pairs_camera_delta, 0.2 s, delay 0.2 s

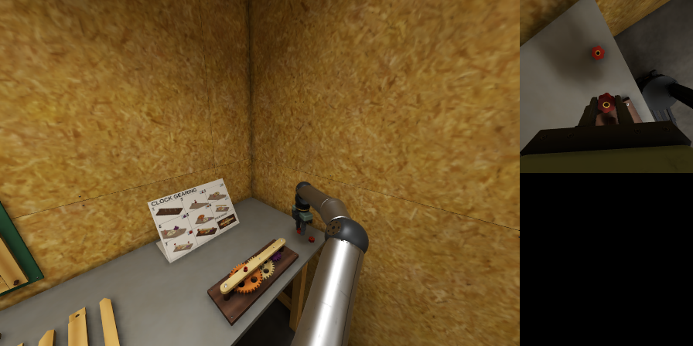R 203 287 869, 0 94 35, 35 33 -88, 31. Base. Camera 671, 0 -94 -34

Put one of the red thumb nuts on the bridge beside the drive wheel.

position x=-79 y=-9 z=-41 rotation rx=-0.4 ry=-33.9 rz=-12.6 grip=-31 | base forward=+0 left=+0 turn_left=+0.0
